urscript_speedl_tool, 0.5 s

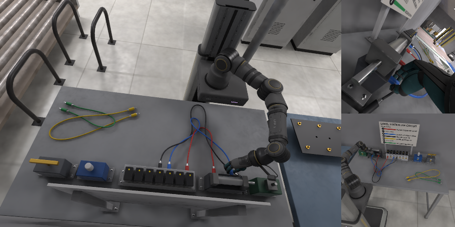R 358 772 186, -1 99 -13, -100 0 7, 12, tips 12 27 104, 20 52 105, 6 52 105. Base. Camera 825, 9 85 52, 99 -11 0

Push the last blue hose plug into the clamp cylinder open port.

speedl(in_tool([0.005, -0.001, 0.001, 0.00, 0.00, 0.00]), a=5)
rq_move(255)
set_thumb([0.006, 0.034, -0.021])
set_index([-0.002, -0.018, -0.009])
set_middle([-0.002, -0.016, -0.009])
set_base([0.000, 0.000, 0.000])
